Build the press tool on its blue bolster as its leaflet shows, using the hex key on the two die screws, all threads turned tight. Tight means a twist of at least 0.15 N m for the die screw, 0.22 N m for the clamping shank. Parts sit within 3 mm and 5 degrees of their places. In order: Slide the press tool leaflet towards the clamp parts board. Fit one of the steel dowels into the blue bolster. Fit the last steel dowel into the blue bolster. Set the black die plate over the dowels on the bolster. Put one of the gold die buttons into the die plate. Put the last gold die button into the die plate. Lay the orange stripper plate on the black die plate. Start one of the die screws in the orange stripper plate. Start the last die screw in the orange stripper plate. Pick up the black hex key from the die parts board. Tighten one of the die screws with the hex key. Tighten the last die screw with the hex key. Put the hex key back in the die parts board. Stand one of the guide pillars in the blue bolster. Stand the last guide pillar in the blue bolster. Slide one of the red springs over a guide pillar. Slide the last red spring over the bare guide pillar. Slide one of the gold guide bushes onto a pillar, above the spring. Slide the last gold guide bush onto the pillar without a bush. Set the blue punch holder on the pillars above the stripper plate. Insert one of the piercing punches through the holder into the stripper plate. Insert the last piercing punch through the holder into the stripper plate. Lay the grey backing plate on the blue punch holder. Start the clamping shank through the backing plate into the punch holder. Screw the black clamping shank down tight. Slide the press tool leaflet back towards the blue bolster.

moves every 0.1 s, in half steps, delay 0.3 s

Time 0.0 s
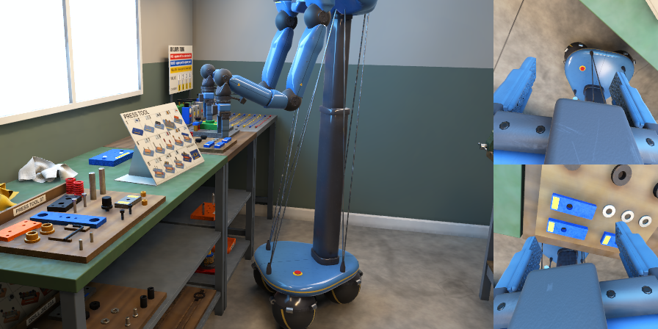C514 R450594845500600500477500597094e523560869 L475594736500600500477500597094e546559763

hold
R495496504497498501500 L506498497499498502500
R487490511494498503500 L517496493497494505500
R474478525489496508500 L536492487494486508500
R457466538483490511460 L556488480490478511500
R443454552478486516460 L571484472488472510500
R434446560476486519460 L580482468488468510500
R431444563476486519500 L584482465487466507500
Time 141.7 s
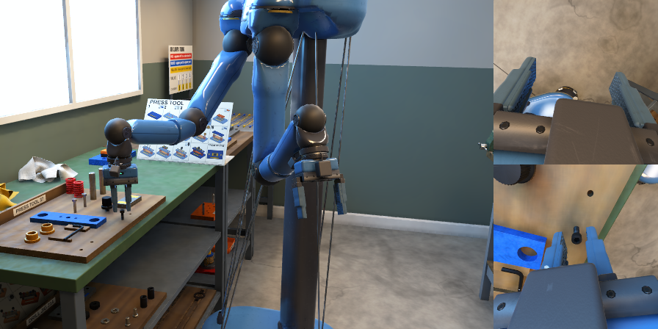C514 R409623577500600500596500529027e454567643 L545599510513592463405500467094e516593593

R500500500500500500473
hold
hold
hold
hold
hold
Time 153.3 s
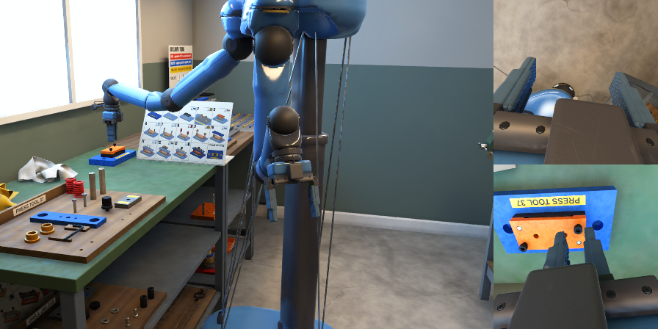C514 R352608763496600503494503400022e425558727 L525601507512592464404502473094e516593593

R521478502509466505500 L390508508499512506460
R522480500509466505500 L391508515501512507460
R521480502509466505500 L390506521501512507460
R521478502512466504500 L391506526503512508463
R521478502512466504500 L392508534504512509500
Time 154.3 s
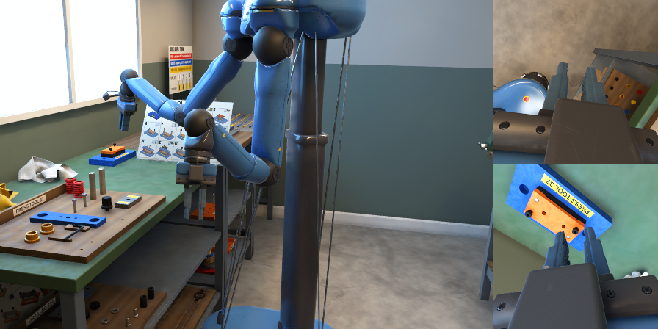C514 R364595764481597515556523420022e439573722 L465605516496593464400493493021e514593588

R520480501515468501500 L395506540511512506500
R521480502515468501500 L394508539511512506500
R521478502515468501500 L395508537512514504500
R522478500516468499500 L396506535513514500500
R522478500516468499500 L393506532515512497500
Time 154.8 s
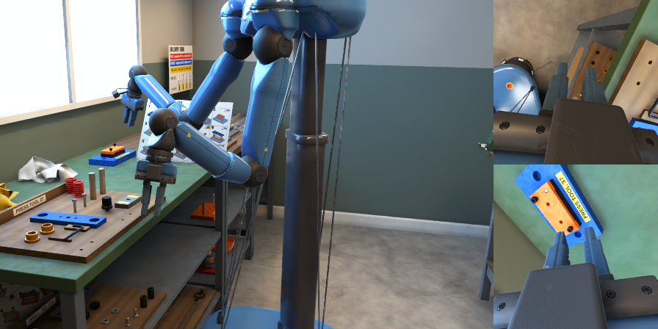C514 R370589764473594520577533446022e444577721 L437607528487595473401488504021e503592583

R521478502516468499500 L395508528516512495500
R520478501518468500500 L396510527516514490500
R522478500519468499500 L397514525518512487500
R521478502519468499500 L401522520517510484500
R521478502519470499500 L419538516514510487500
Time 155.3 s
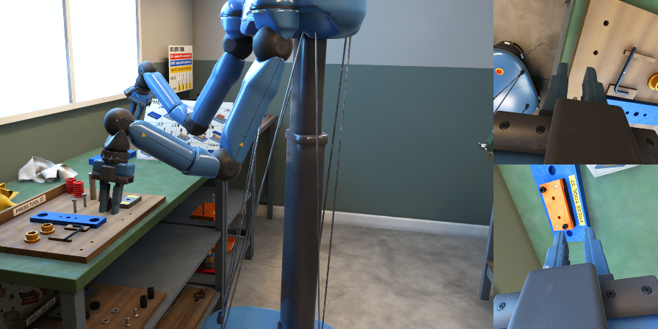C514 R376583765466591526589540478022e449580719 L408610538489598487402491514021e484586576

R521478502520470497500 L440548511508508493500
R522476500520470497500 L466542505505504498500
R524476501520470497500 L488528501
R524478501520472497500 L499514497
R522476500522472498500 L501504498500500500500
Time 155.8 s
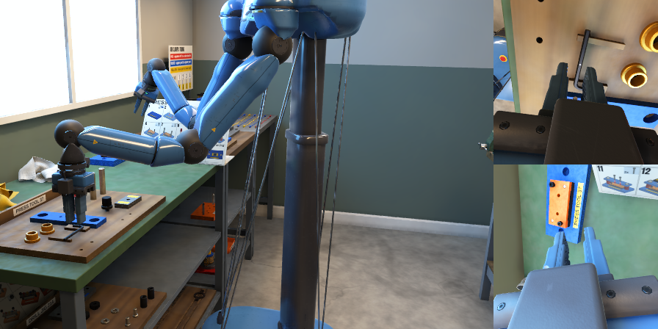C514 R382577765459586531591539513022e454583718 L386620543500600499403500522021e462572571

R521478502522472496500
R521478502523472494500
R521478502523472494500
R522478500522472496500
R522478500522474496500
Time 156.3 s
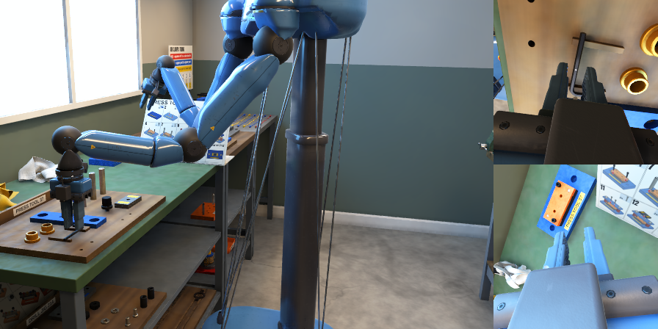C514 R388571765453581536584530545022e458585717 L386622543500600500403500523021e460571571

R521476502523474494500
R521476502524474492500
R521478502523476494500
R518484500521480495500
R512488499515486497500 L500500500
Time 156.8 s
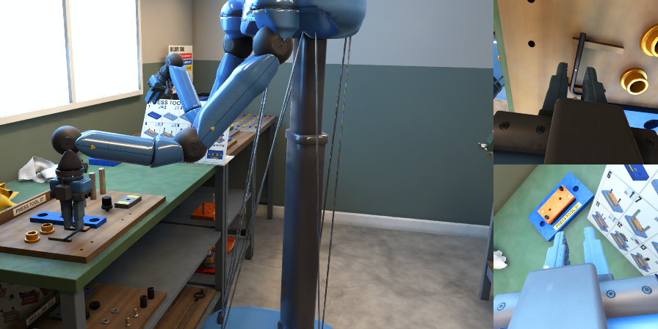C514 R394564766447575540570513570022e462587716 L386622543500600500403500523021e460571571

R506492501
hold
R500500500500500500500
hold
hold
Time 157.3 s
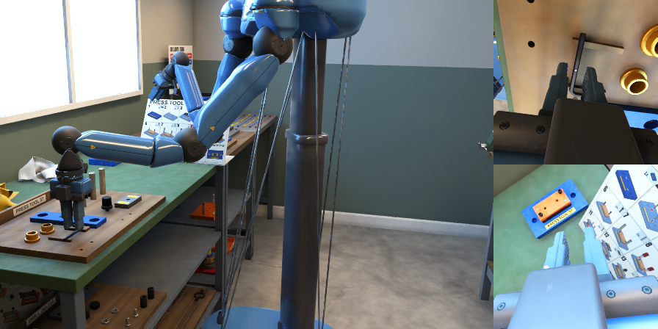C514 R398561766444571543560500580022e464588715 L386623543500600500403500523021e460571571

L500504500
L500508500
L501516498
L501522498
L500518500
R500498500 L500512500
hold
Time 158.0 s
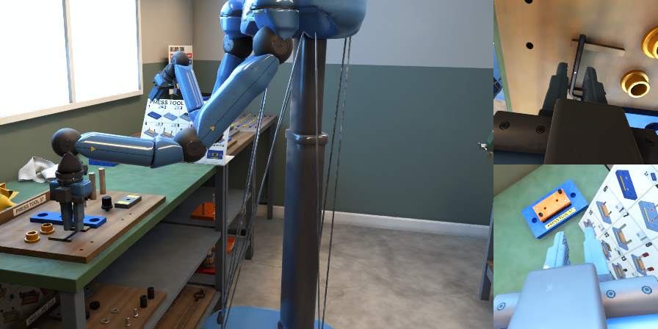C514 R398561766444571543560500580022e464588715 L386625543500600500403500523021e460571571

hold
L500500500500500500479
hold
hold
hold
L502498501
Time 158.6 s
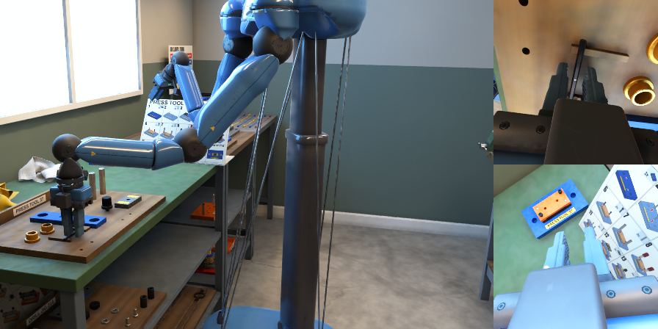C514 R397561766444571543560500580022e464588716 L386628543500600500403500523021e460571571

hold
hold
hold
L500488500
L500472504
L499452520504500502500
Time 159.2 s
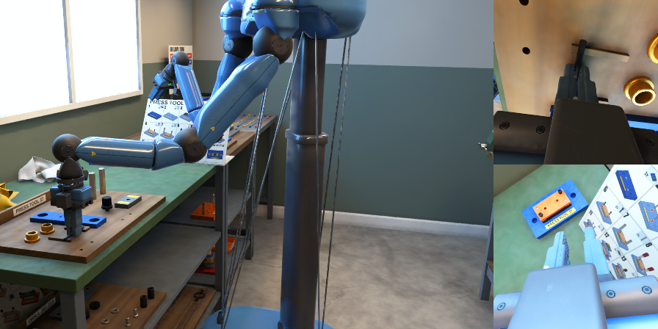C514 R397561766444571543560500580022e464588716 L386628543500600500403500523006e460571571

R501500498 L499440540505500503500
R501506489496496498500 L499446570510502503500
R500512475494494499500 L500462595513504505500
R497522451490488502500 L502476607516504508500
R494532425484482505500 L506484609517504511500
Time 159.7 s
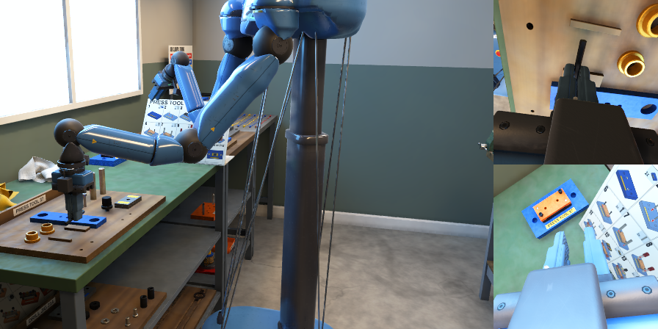C514 R397561765444571542560500580022e464588715 L385617549498600503403498523006e461572572

R494536409479478505500 L512486610517504511500
R495538402476474503504 L517486609518506509500
R497540403474474502500 L522488609519506508500
R497540408471474499500 L526488609520506506500
R496536412471474496500 L529486608520506504500
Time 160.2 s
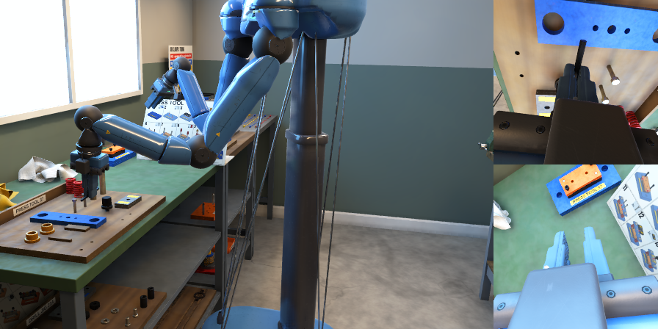C514 R396569747437574523547513587022e471590709 L387611579490598517404486526006e467578582

R497534415471476494500 L529486608522506500500
R499534416471476494500 L524486610522506498500
R500532419472476492500 L517486609520506497500
R501532421472478490500 L508486610519504494500
R500530423470478489500 L497486609518504491500
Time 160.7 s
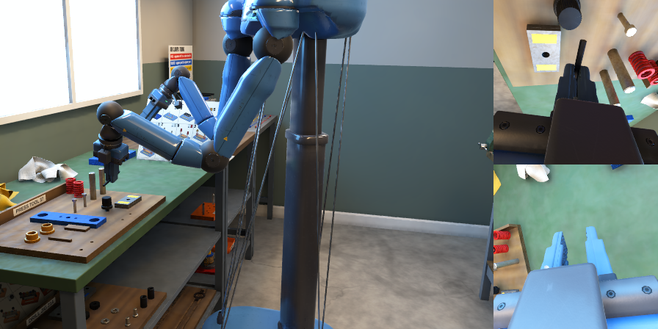C514 R395579722438577488527536590026e479593703 L395607609488593535407478528006e475583590

R501530421470478489500 L483486606515504492500
R499530420472480490500 L470488604514504491500
R498532418471480491500 L460494601515504492500
R495534416469480495500 L457502599516504495500
R490536420470482498500 L465516588514502499500
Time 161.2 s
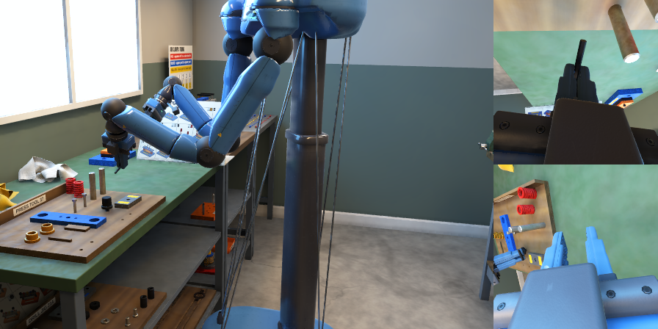C514 R395588700451575455513558581026e481593700 L394603639496587550406480528006e472582597

R485536429473484499500 L475528573511502501500
R488528451481488501500 L486528549508500502500
R491516470487494502500 L494522524
R496506486 L498512508
hold
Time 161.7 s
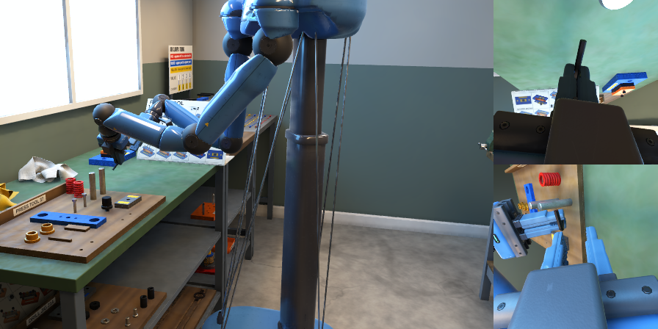C514 R392598679464561429503577564026e484593698 L386607663502580560406480529006e461573606

hold
hold
hold
hold
R497502496500498500500
R496506491
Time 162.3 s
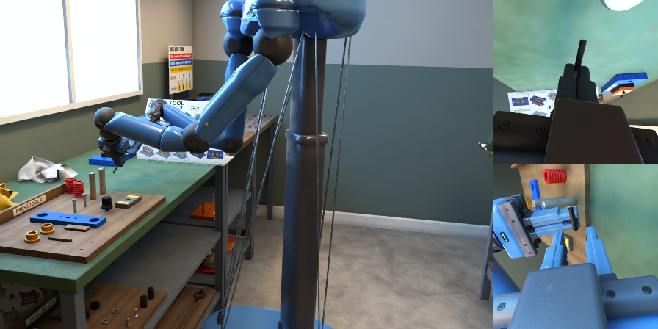C514 R391599676464558427501579561026e484593698 L386610665501579561406479528006e461573607

R494512486
R492516480
R490516477
R489516478
R492512485
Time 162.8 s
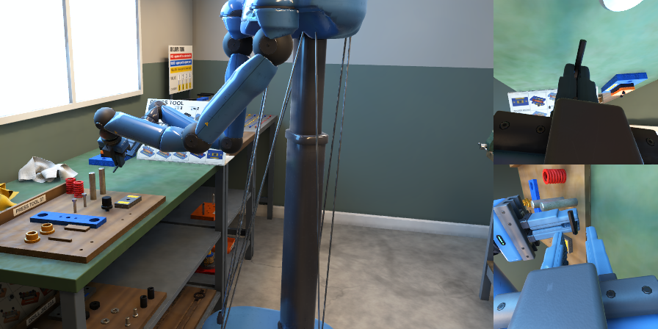C514 R390601674465558426501579561026e484593698 L385610665501579561406479528006e461573607

R496506491
hold
R501502498
R501500498502500501473
hold
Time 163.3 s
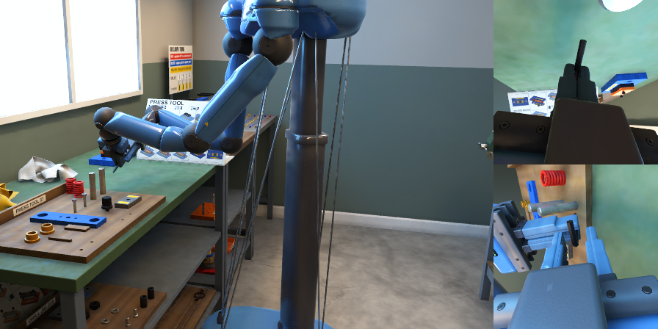C514 R388605669465558426501579561026e484593697 L385610665501579561406479528006e461573607

hold
hold
hold
hold
hold
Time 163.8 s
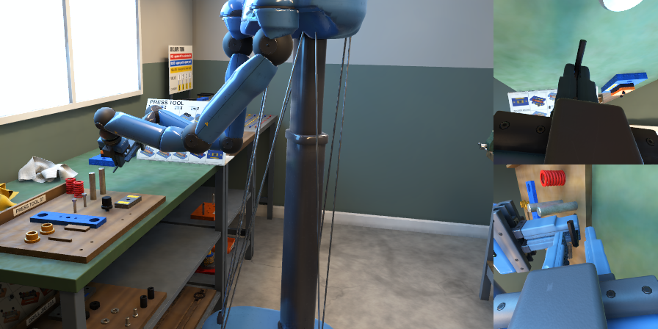C514 R388605669465558427501579562017e484593697 L385610665501579561406479528006e461573607

hold
hold
hold
L500500500500500500516
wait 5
L501494498
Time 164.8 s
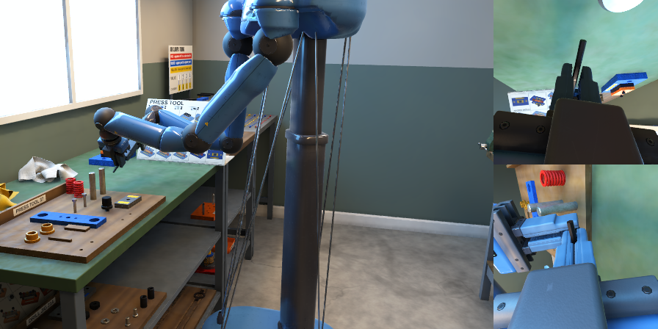C514 R388605669465558427501579562005e484593697 L385610665501579561406479528018e461573607

L500486491
L500476482
L501466473
R499498506502498501500 L501464471
R493496517505496503500 L500472478
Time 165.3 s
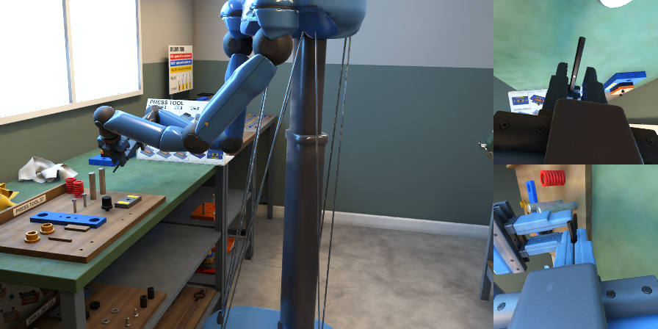C514 R388605669465558427501579562005e484593697 L385608664501579561406479528022e461573607

R485492533512492507500 L499484488
R477488553522486509500
R472486567527482512500
R467484571527482514500 L500500500
R468486569528482515500
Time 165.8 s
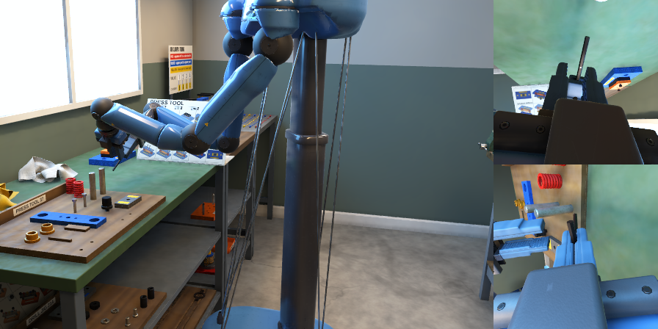C514 R386604674466562429495574567005e481593698 L385601658501579561406479528022e461573605

R472486567527482517500
R471484564526482518500
R472484562526482518500
R472484562527484517500
R472486562527484517500
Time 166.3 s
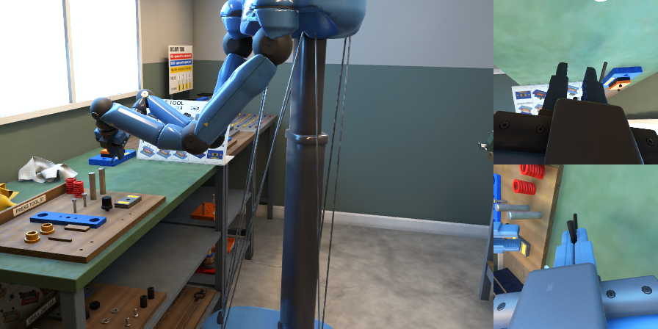C514 R377600694468574441472552581005e466590704 L385601658501579561406479528022e461573605

R472486562528482515500
R471484564531482514500
R470484566530484511500
R469482567531482510500
R471482568532482508500
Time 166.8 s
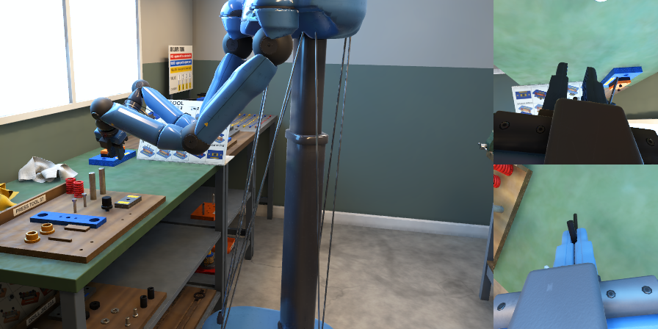C514 R369596711464582456452524584005e456586710 L385601658501579561406479528022e461573605

R471484568531482505500
R471484568530482502500
R473482569531480501500
R472482571531480496500
R471482573531480493500
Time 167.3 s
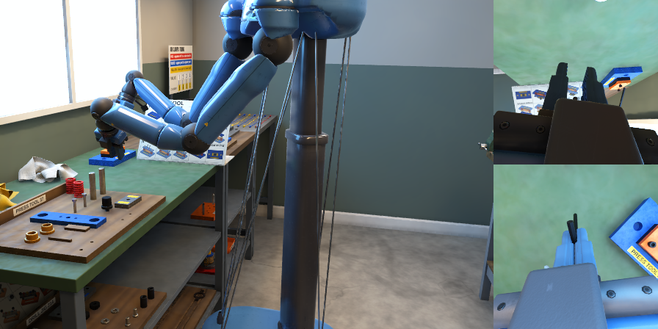C514 R361591730464590475436496577005e446580716 L385601658501579561406479528022e461573605

R472482571528478490500
R474484567525478486500
R477490565521480482500
R482500556513482475500
R487514543508484472500
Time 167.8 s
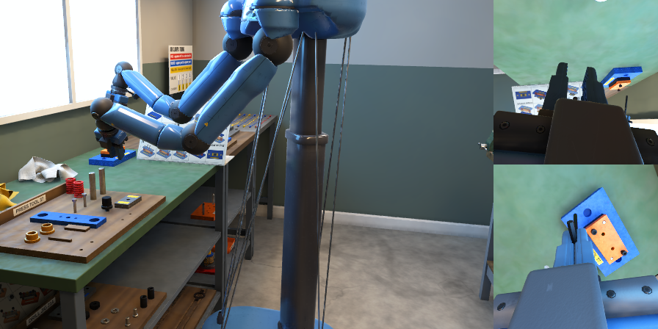C514 R353587750474596494421482559005e434569722 L385601658501579561406479528022e461573605

R490528531502488474500
R496534520500492482500
R499530511500496491500
R501522503499476497500
R501508498500438500500
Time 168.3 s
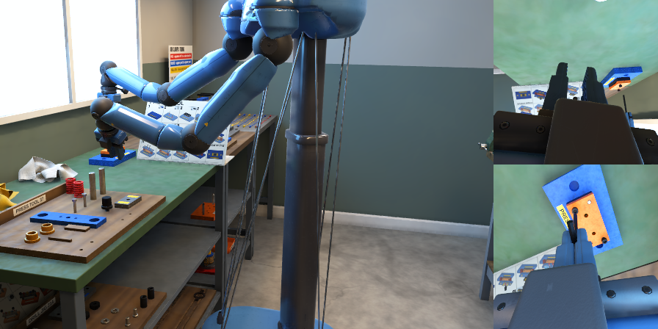C514 R349591762497600500411498545005e421553729 L385601658501579561406479528022e461573605

R501500498500414500500
R501498498500406500500
R500498500500426500500
R500500500500464500500
hold
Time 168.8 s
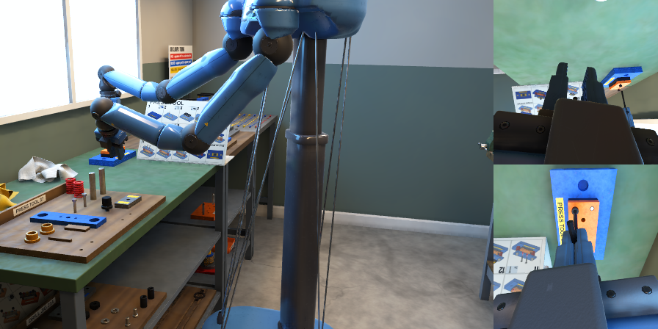C514 R349594763500600500400500497005e420550729 L385601658501579561406479528022e461573605

hold
hold
R502502501
R502506501
R500514500
R501518498
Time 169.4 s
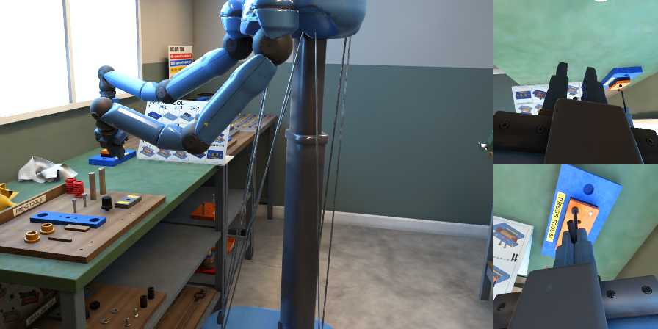C514 R349595763500600500404500472005e420550729 L385601658501579561406479528022e461573605

R501516498502500501500
R500510500
R500506500
R502502501
R500502500
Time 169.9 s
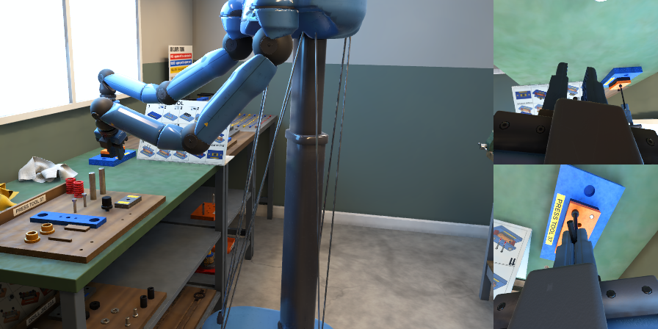C514 R349599763500600500404500472005e421551729 L385601658501579561406479528022e461573605

R500504500
R500504500
hold
hold
R502500501499544502500
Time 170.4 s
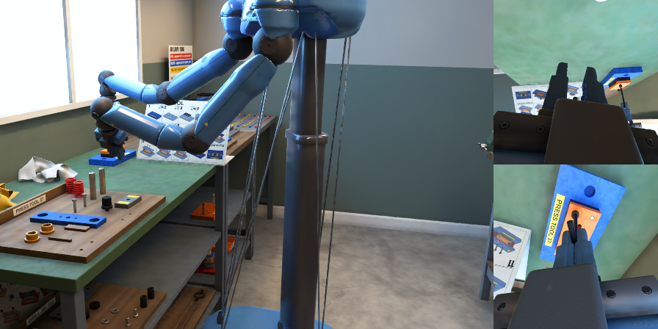C514 R349600763500600500404500472005e421551729 L385601658501579561406479528022e461573605

R502500501499590502500
R500500500500604500500
R500500500500604500500
R500500500500606500500
R500500500500606500500
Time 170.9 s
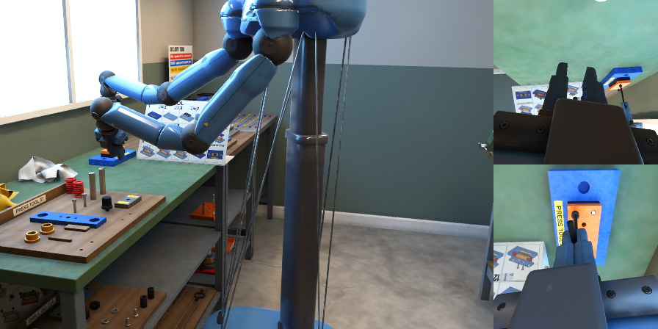C514 R349600763499600500401499515005e421552729 L385601658501579561406479528022e461573605

R500500500500606500500
R500500500500606500500
R500500500500606500500
R500500500500606500500
R500500500500606500500
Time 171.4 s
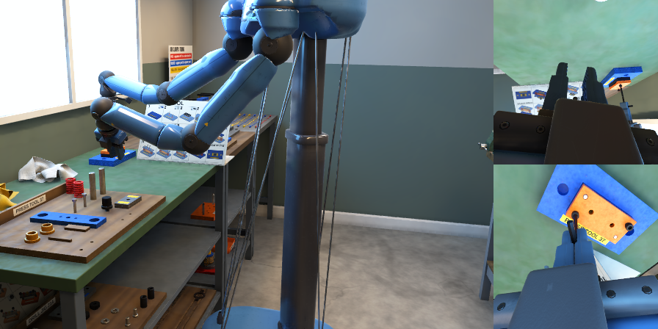C514 R349600763500600500460500592005e421552729 L385601658501579561406479528022e461573605

R500500500502606501500
R500500500502604501500
R500500500500606500500
R500500500500606500500
R500500500500606500500
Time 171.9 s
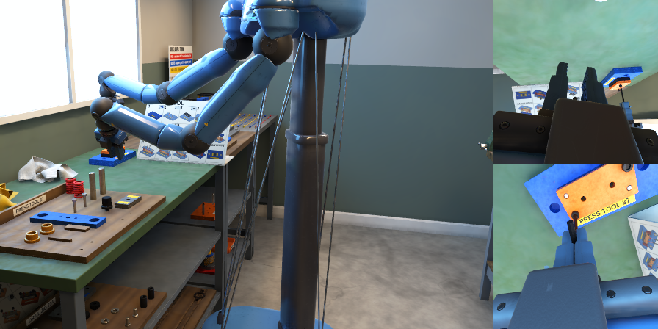C514 R349600763501600500556499583005e421551729 L385601658501579561406479528022e461573605

R500500500502606501500
R500500500502606501500
R500500500500606500500
R499500502500604500500
R499500502500604500500
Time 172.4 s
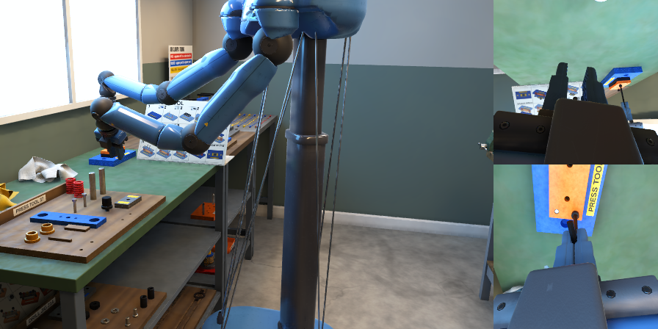C514 R349600763501600500600499497005e421551729 L385601658501579561406479528022e461573605

R500500500502606501500
R500500500502606501500
R502500501500606500500
R502500501500606500500
R500500500500596500500
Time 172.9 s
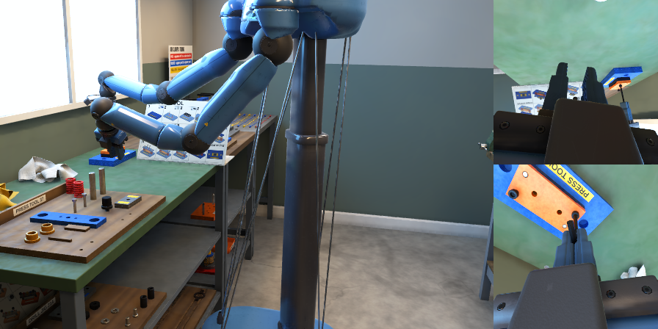C514 R349600763500600500551500414005e421551729 L385601658501579561406479528022e461573605

R500500500500554500500
R500496500500508500500
R500488500
R500480500500490500500
R500484500500454500500
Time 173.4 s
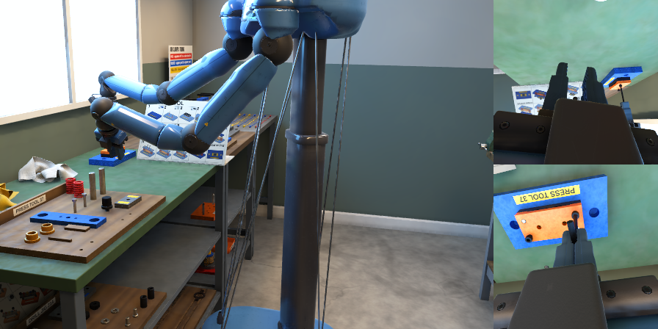C514 R349600763500600500480500402005e421551729 L385601658501579561406479528022e461573605

R501494498500414500500
R503500499500398500500
R503500499500396500500
R500500500500396500500
R500500500500394500500
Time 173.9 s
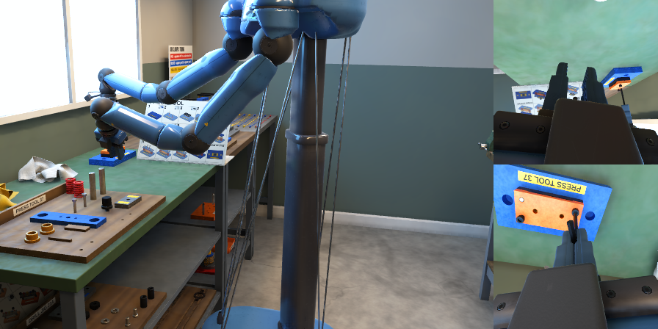C514 R349597763500600500526500403005e420551729 L385601658501579561406479528022e461573605

R501500498500394500500
R503500499500394500500
R502500501500394500500
R502500501500394500500
R500500500500394500500
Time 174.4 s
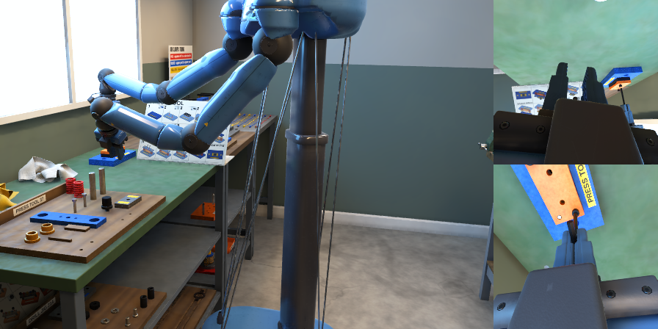C514 R349598763500600500595500470005e420551729 L385601658501579561406479528022e461573605

R500500500500394500500
R500498500500394500500
R502498501500394500500
R502500501500394500500
R503500499500394500500
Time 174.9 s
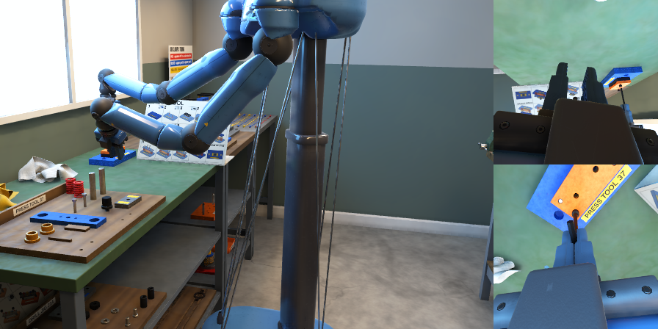C514 R349598763500600500576500565005e420551729 L385601658501579561406479528022e461573605

R500500500500394500500
R500500500500394500500
R500498500500394500500
R500500500502394501500
R500500500502394501500
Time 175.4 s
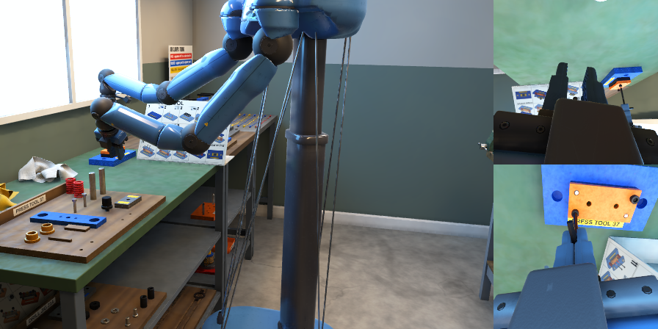C514 R349598763500600500485500599005e421551729 L385601658501579561406479528022e461573605

R500500500500394500500
R500498500500394500500
R500498500500394500500
R500500500500394500500
R500500500500402500500
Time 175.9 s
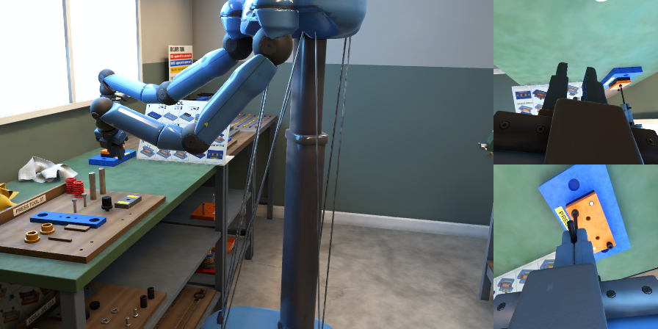C514 R349598763500600500408500540005e421551729 L385601658501579561406479528022e461573605

R500502500500440500500
R500504500500480500500
R500504500500496500500
hold
R500504500
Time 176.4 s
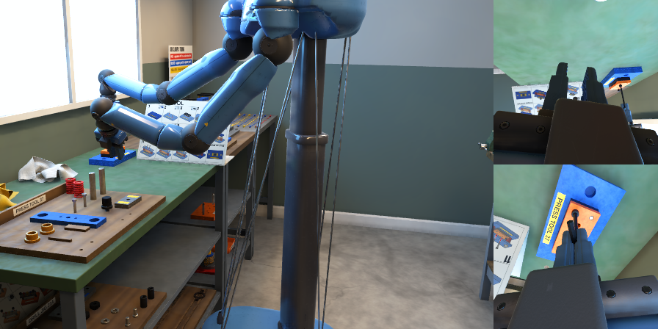C514 R349599763500600500406500465005e421551729 L385601658501579561406479528022e461573605

hold
R500504500
R500504500
hold
hold
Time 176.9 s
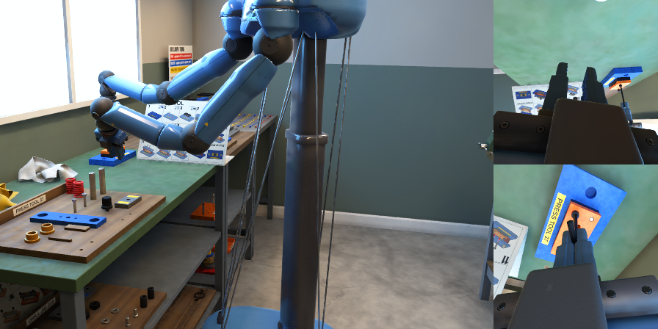C514 R349600763500600500407500464005e421551729 L385601658501579561406479528022e461573605

hold
hold
R502500501500546500500
R502500501500590500500
R502500501500606500500
R500500500500606500500
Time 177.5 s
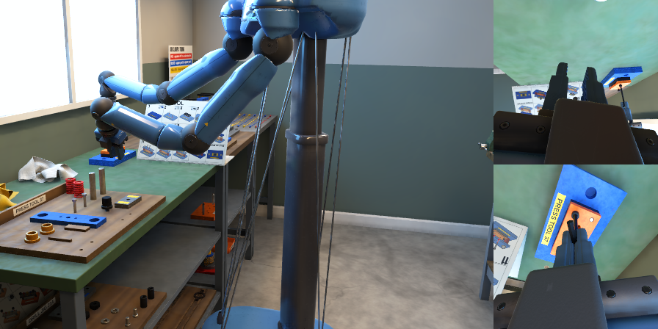C514 R349600763500600500405500469005e421551729 L385601658501579561406479528022e461573605

R500500500500608500500
R500500500500606500500
R500500500500606500500
R500500500502608501500
R500500500502608501500
